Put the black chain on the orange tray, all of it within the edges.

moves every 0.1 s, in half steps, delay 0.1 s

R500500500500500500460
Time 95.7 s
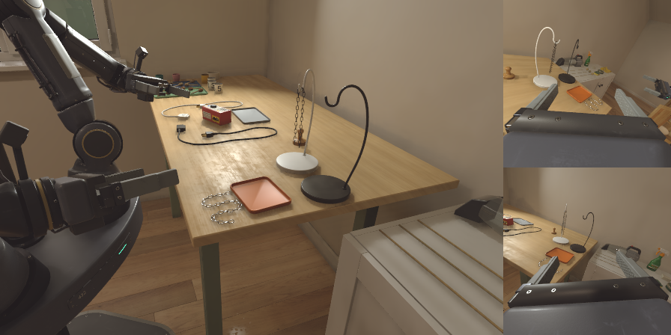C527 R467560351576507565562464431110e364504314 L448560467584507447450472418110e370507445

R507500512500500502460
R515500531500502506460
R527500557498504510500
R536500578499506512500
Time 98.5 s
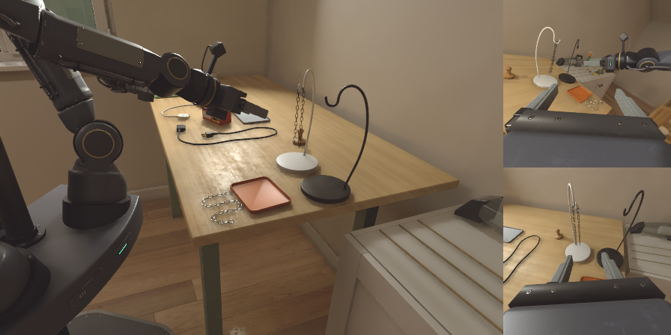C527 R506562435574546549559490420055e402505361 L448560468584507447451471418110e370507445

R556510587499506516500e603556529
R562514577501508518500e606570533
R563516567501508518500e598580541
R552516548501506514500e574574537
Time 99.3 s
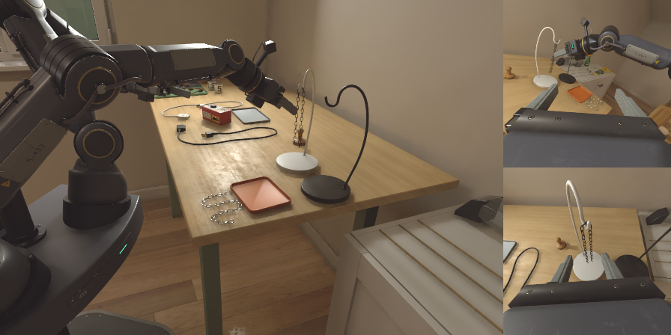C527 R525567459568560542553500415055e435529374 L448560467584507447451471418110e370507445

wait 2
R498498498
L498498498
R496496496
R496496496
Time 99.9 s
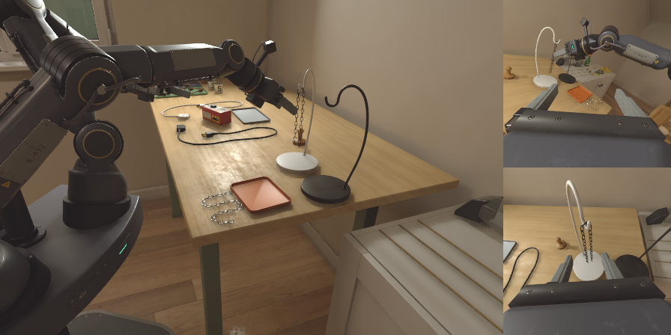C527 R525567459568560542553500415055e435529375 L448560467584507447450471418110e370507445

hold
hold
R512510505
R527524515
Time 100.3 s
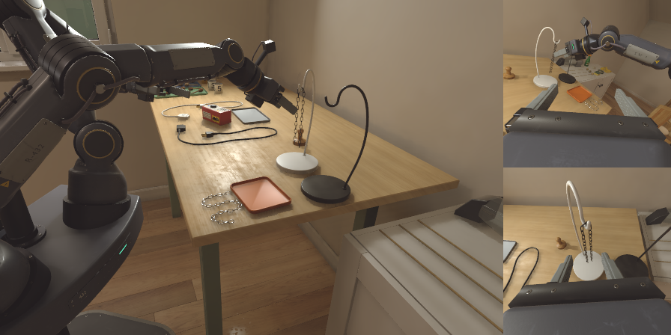C527 R525567459568560542553500415055e435529374 L448560467584507447450471418110e370507445

R537536522
R537532526
R537532524
R533528520
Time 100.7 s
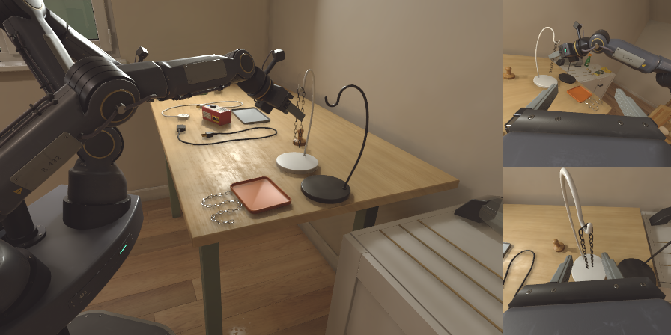C527 R532573463568561542553500415055e440539380 L448560467584507447451471418110e370507445

R519516511
R504504502
R498496498
hold
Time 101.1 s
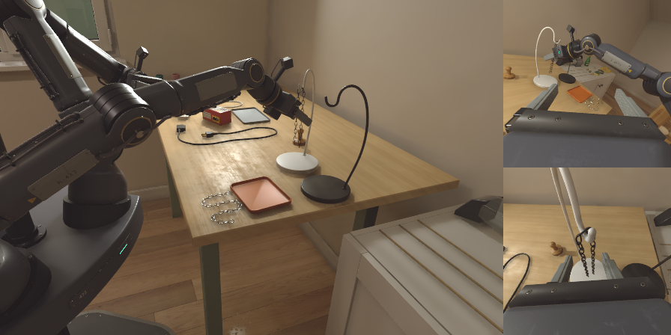C527 R537578466568561542553500415055e443549385 L448560467584507447451471418110e370507444

hold
hold
hold
R498498498500500500460
R498498498500500500460
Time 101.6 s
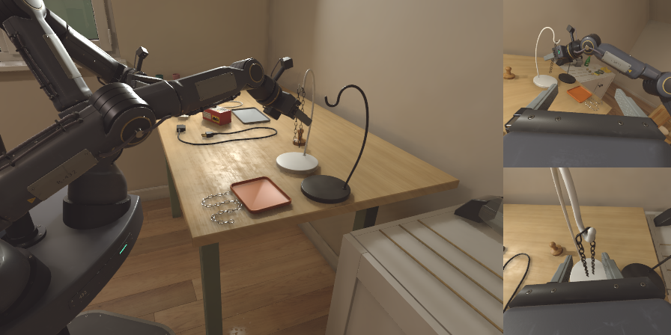C527 R537578466568560542553500415055e443549385 L448560467584507447450471418110e370507445

R498498498500500500460
hold
R498498498502500500460
R498498498502500500466
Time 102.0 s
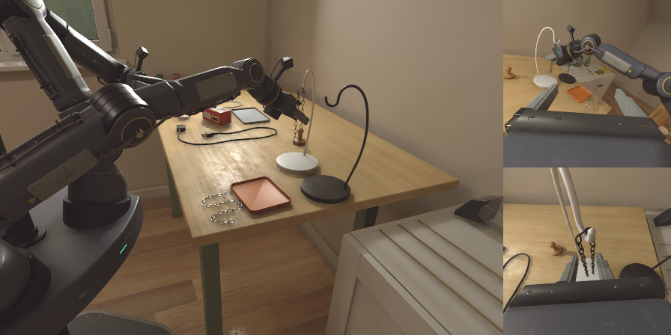C527 R537578466568561542553500415027e443550385 L448560467584507447450471418110e370507445

hold
hold
hold
hold
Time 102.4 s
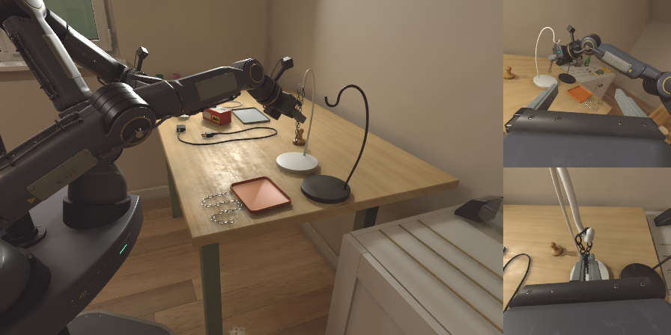C527 R537577466568560542553500415005e443549385 L448560467584507447450471418110e370507445

hold
hold
R485486489
R475472477e492442462
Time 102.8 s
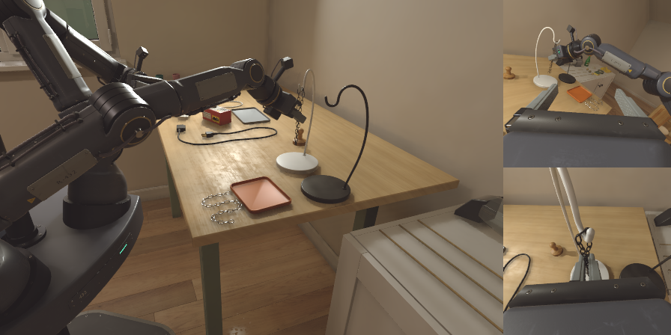C527 R537577466568560542553500415005e443549385 L448560467584507447450471418110e370507445

R466458466e488430453
R464456466e482436457
R471452471
R477444477
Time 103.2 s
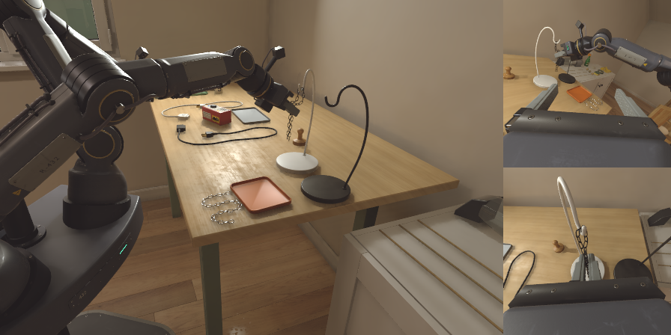C527 R530569460568560542553500415005e440536376 L448560467584507447450471418110e370507445

R485440485
R492432492
R496430498
R498432500
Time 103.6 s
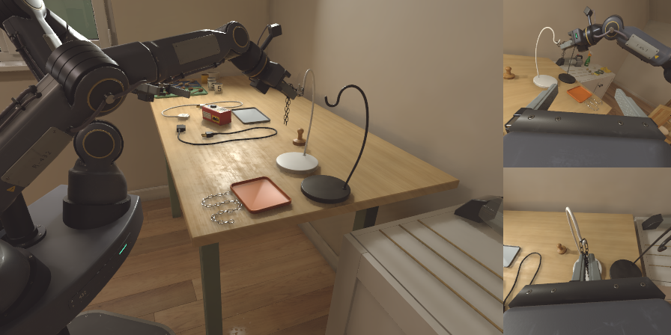C527 R528556458568560542553500415005e438531373 L448560467584507447450471418110e370507445

R500432500
R498434498
R487432485
R475438473
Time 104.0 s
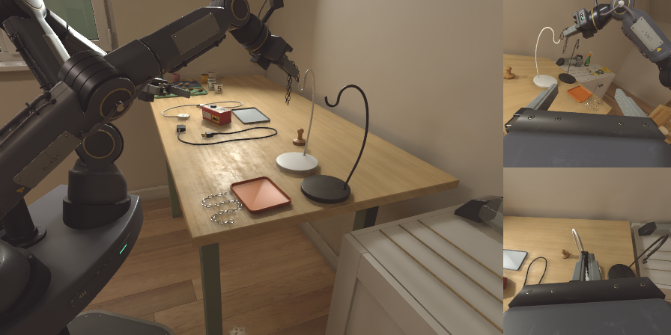C527 R528543458567561542553501415005e437535380 L448560467584507447450471418110e370507445

R470464461
R468500461498502500500
R470520461498502502500
R470524463e473452445
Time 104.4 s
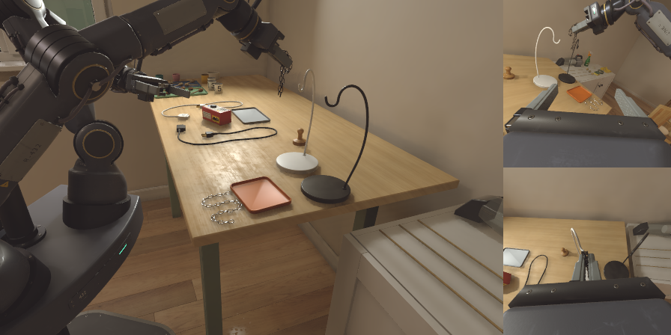C527 R522538451568560541552500415005e434525370 L448560467584507447450471418110e370507445

R470544455498500502500
R468572451498500502500
R470592449498502504500
R472600453
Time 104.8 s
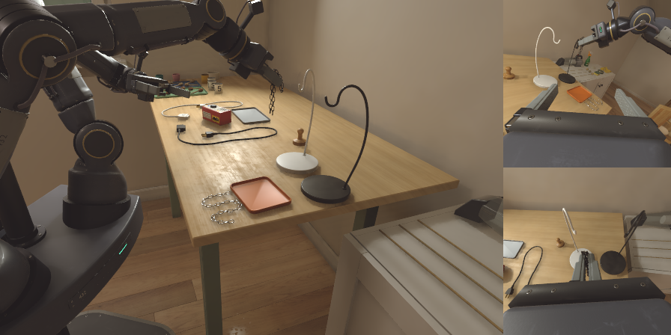C527 R516549442568562540552500414005e428516358 L448560467584507447450471418110e370507445

R476598459
R476602459498500502500
R478598457498502502500e482488501
R478594459498502502500e481490513
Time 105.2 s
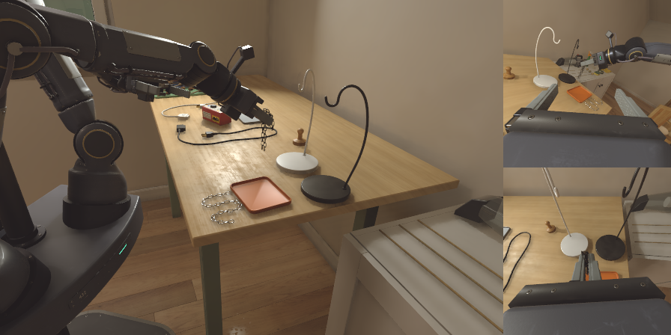C527 R511571433567563539551500414005e424512352 L448560467584507447450471418110e370507445

R480576467e485494517
R485560475500500502500e489498517
R491534484500500502500e495500512
hold
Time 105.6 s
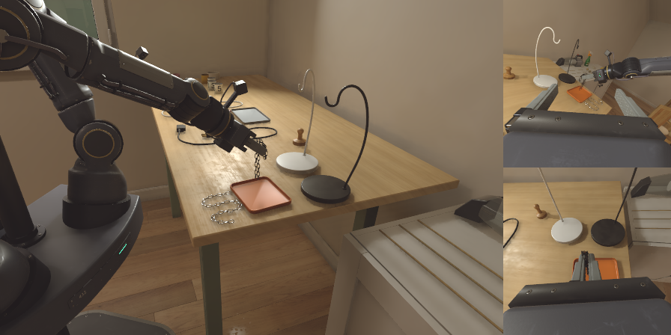C527 R508586427566564539550500414005e421510355 L448560467584507447450471418110e370507445

hold
hold
hold
hold
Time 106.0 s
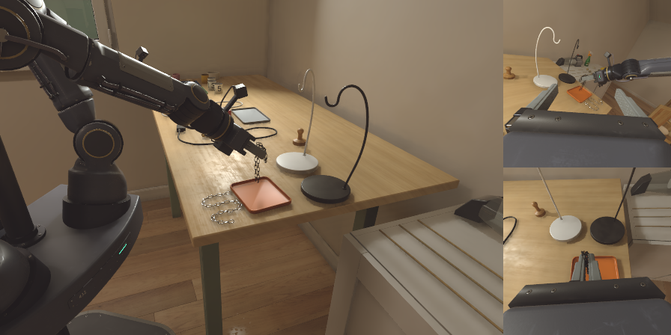C527 R508587427566564539550500414005e421510355 L448560467584507447450471418110e370507445

R498498500
R500498500
hold
hold
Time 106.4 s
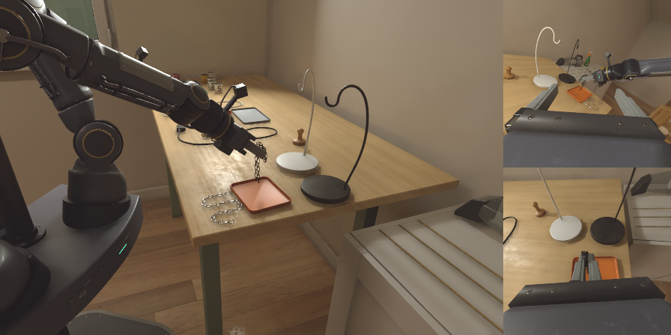C527 R508587427566564539550500414005e421510355 L448560468584507447450471418110e370507445

hold
hold
hold
hold
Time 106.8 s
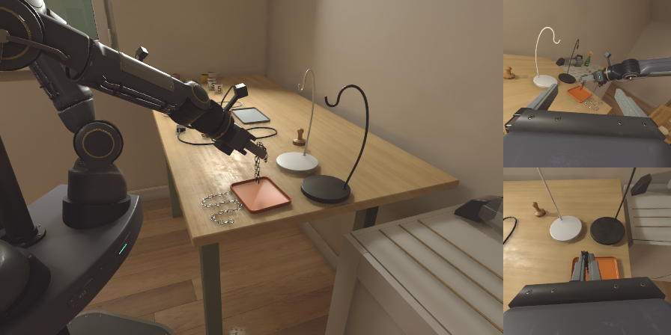C527 R508587427566564539550500414005e421510355 L448560467584507447450471418110e370507445

R498516498
R498534498
R498544494
R498542490
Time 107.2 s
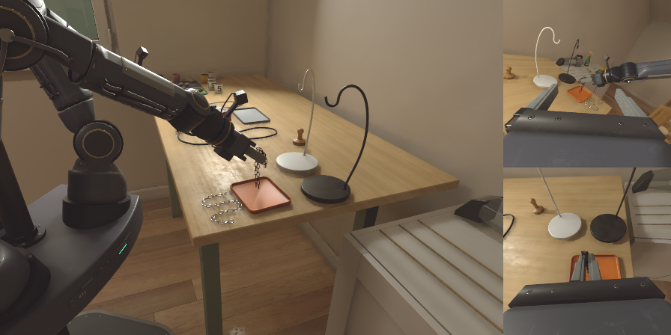C527 R508591427566564539550500414005e421511358 L448560467584507447450471418110e370507445

R499542486
R499542486
R499540484
R501538484
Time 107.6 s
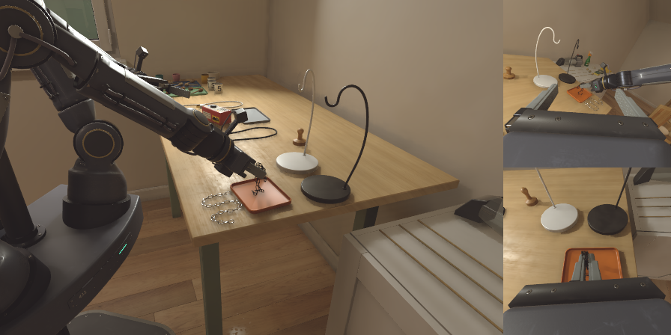C527 R508601424566564539550500414005e418513367 L448560467584507447450471418110e370507445

R501538484
R501534486
R500518490
hold
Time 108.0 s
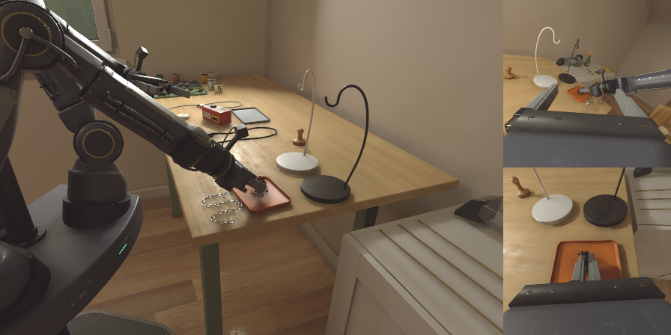C527 R508608422566564539550500414005e415517379 L448560467584507447450471418110e370507445

hold
R498502498
R498502498498500500535
hold
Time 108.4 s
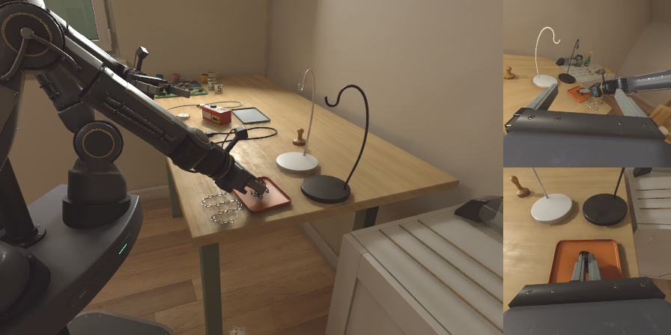C527 R508608421566564539550500414005e414518380 L448560467584507447450471418110e370507445

hold
hold
hold
R500498500
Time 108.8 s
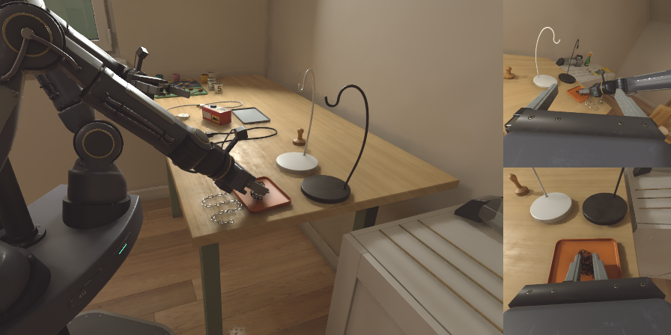C527 R508609421566564538550499414028e414518380 L448560467584507447450471418110e370507445

hold
hold
hold
hold
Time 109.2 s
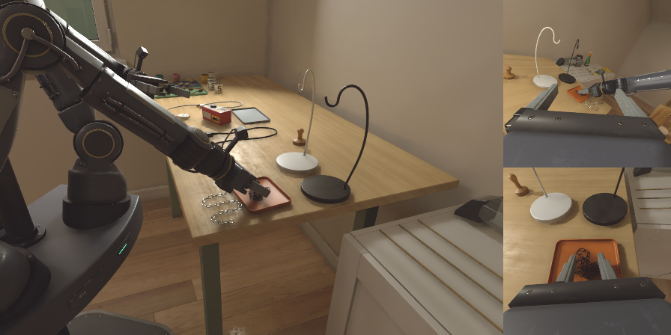C527 R508608421566564538550499414040e415518380 L448560467584507447450471418110e370507445

R486486491
R471470481
R465454480
R465444478
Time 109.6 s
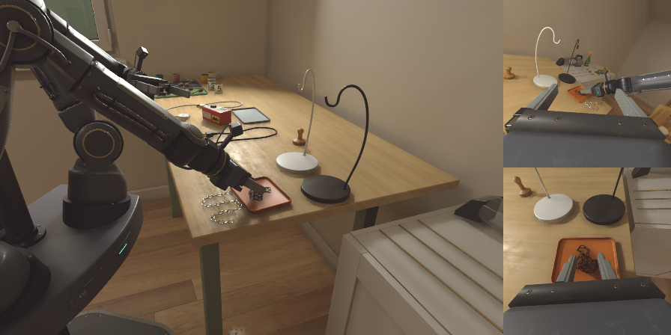C527 R504604419566564538550499414040e412515377 L448560467584507447450471418110e370507445

R467430482
R471418481
R477420483
R481440487
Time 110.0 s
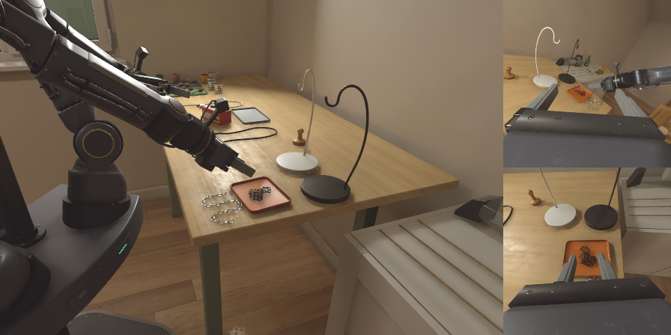C527 R498589416567564538550499414040e410506357 L448560467584507447450471418110e370507445

R488470495
R496490498
hold
hold
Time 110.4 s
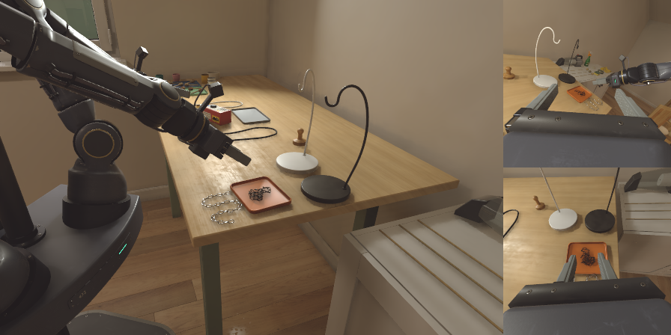C527 R496583415566564538550499414040e410504346 L448560467584507447450471418110e370507445

hold
hold
hold
R500500498
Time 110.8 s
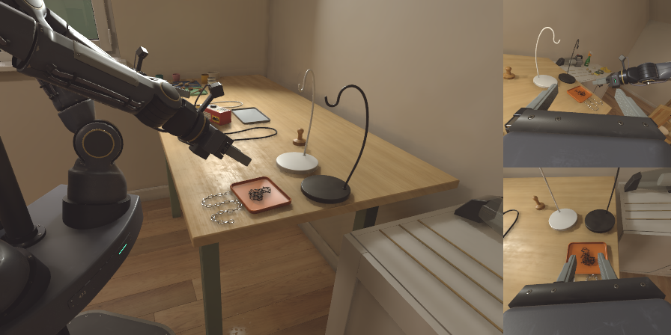C527 R496583415566564538550499414040e410504346 L448560467584507447450471418110e370507445

hold
hold
hold
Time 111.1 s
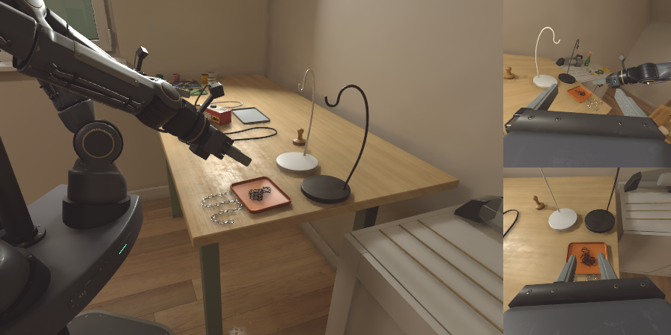C527 R496584415566564538550499414040e410504346 L448560467584507447450471418110e370507445

hold
R498500498
done
